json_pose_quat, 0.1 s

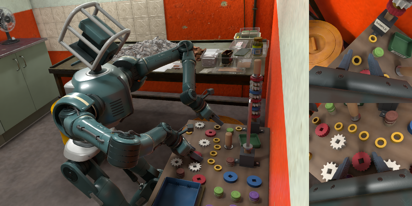R 434 -1 16, 50 43 -75, 64 -76 -1, 62. L 491 230 47, 59 33 -74, 50 -87 1, 43. Base. Camera 675 -863 741, -38 80 -46, 92 37 -12
{"right": {"position": [0.434, -0.001, 0.016], "rotation": [0.124, -0.880, -0.320, -0.329], "gripper": 0.062}, "left": {"position": [0.491, 0.230, 0.047], "rotation": [0.088, -0.900, -0.242, -0.351], "gripper": 0.043}, "base": [0.000, 0.000, 0.000]}

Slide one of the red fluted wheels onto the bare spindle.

{"right": {"position": [0.434, -0.001, 0.017], "gripper": 0.045}}
